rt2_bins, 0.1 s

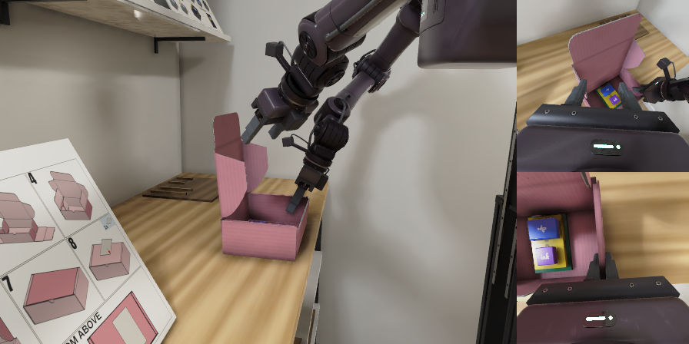R 388 -153 843, 43 -3 -90, -7 -100 0, 9. L 443 44 1049, 53 -56 -64, -68 -73 8, 60. Base. Camera 339 826 1137, 13 -97 -20, -99 -14 2

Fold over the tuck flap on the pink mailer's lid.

0 128 128 128 128 128 128 255 136 122 135 135 127 109 117 128 128 128
